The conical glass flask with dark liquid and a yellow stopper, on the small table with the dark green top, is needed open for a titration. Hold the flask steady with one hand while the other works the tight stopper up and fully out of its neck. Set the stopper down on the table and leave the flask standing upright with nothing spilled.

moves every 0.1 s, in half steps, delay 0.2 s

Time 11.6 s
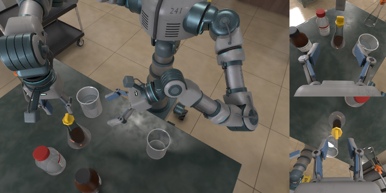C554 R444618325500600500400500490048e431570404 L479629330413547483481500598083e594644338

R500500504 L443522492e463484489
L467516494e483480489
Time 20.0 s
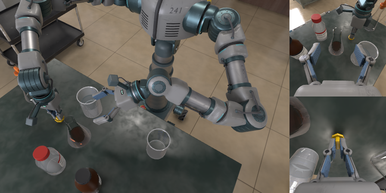C554 R422666345500600500401500517010e407590422 L469630331413547483481500598081e591630330

R504492502 L503496504
R504478502
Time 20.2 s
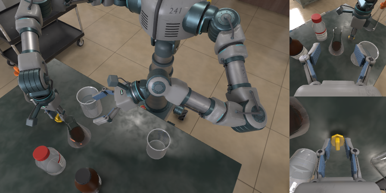C554 R422666345500600500401500517034e407590422 L468630331413547483480500598081e591630330

R502460501500500500507
R501430503
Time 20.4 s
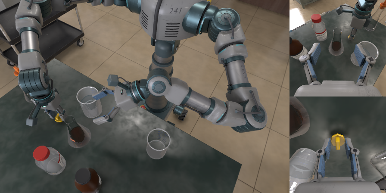C554 R422666345500600500401500517034e407590422 L468630331413547483481500598081e591630330

R501406503500500500516e506458506
R502394501e510454503
